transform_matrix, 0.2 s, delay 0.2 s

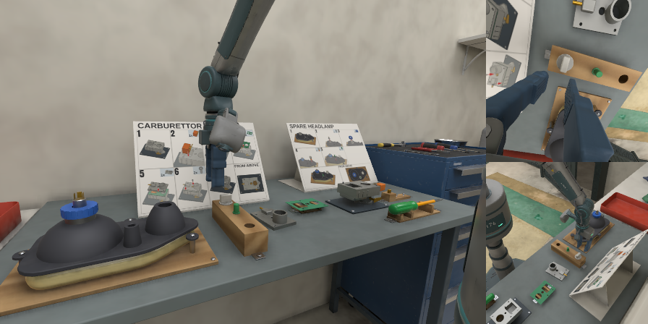R 604 263 117, -2 1 -100, -99 -10 2, 33. Base. Camera -5 393 285, 93 -31 -18, -31 -95 2
matrix: 0.100 -0.995 -0.021 0.604 -0.995 -0.101 0.012 0.263 -0.014 0.020 -1.000 0.117; gripper: 0.033
base: 0.000 0.000 0.000

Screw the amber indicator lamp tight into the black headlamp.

matrix: 0.109 -0.994 -0.015 0.605 -0.994 -0.109 0.008 0.261 -0.009 0.014 -1.000 0.113
